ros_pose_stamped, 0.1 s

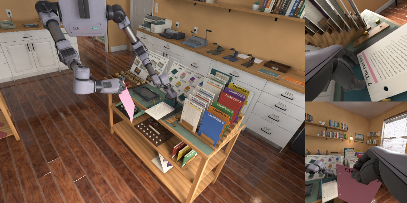R 565 137 355, -41 63 -66, 36 78 52, 0, tips 15 41 123, 21 52 125, 5 50 125, -12 43 56, -28 41 50. L 350 588 21, 0 0 -100, -87 -50 0, 52, tips 17 -13 124, 23 -80 125, 5 -80 125, -11 -40 66, -27 -37 60. Base. Camera 1421 -39 867, -76 33 -56, 34 94 8
right_pose: {position: {x: 0.5653, y: 0.1366, z: 0.3549}, orientation: {x: -0.106, y: -0.904, z: -0.317, w: 0.266}}
right_gripper: {position: 0.0000}
right_thumb: {thumb_x: 0.0147, thumb_y: 0.0409, thumb_z: 0.1234}
right_index: {index_x: 0.0209, index_y: 0.0523, index_z: 0.1250}
right_middle: {middle_x: 0.0050, middle_y: 0.0503, middle_z: 0.1251}
right_ring: {ring_x: -0.0117, ring_y: 0.0426, ring_z: 0.0560}
right_little: {little_x: -0.0278, little_y: 0.0406, little_z: 0.0505}
left_pose: {position: {x: 0.3503, y: 0.5883, z: 0.0213}, orientation: {x: -0.865, y: 0.501, z: 0.000, w: 0.002}}
left_gripper: {position: 0.0520}
left_thumb: {thumb_x: 0.0173, thumb_y: -0.0131, thumb_z: 0.1241}
left_index: {index_x: 0.0235, index_y: -0.0800, index_z: 0.1254}
left_middle: {middle_x: 0.0050, middle_y: -0.0803, middle_z: 0.1249}
left_ring: {ring_x: -0.0113, ring_y: -0.0400, ring_z: 0.0662}
left_little: {little_x: -0.0270, little_y: -0.0375, little_z: 0.0595}
base: {forward: 0.0000, left: 0.0000, turn_left: 0.000}

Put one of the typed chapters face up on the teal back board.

right_pose: {position: {x: 0.5652, y: 0.1363, z: 0.3549}, orientation: {x: -0.106, y: -0.904, z: -0.318, w: 0.266}}
right_thumb: {thumb_x: 0.0193, thumb_y: 0.0734, thumb_z: 0.1059}
right_index: {index_x: 0.0189, index_y: 0.0336, index_z: 0.1159}
right_middle: {middle_x: 0.0050, middle_y: 0.0323, middle_z: 0.1138}
right_ring: {ring_x: -0.0116, ring_y: 0.0427, ring_z: 0.0559}
right_little: {little_x: -0.0276, little_y: 0.0407, little_z: 0.0504}
left_pose: {position: {x: 0.3538, y: 0.5775, z: 0.0203}, orientation: {x: -0.865, y: 0.501, z: 0.000, w: 0.002}}
left_gripper: {position: 0.0521}
left_thumb: {thumb_x: 0.0163, thumb_y: -0.0132, thumb_z: 0.1241}
left_index: {index_x: 0.0235, index_y: -0.0802, index_z: 0.1255}
left_ring: {ring_x: -0.0115, ring_y: -0.0402, ring_z: 0.0658}
left_little: {little_x: -0.0273, little_y: -0.0376, little_z: 0.0591}
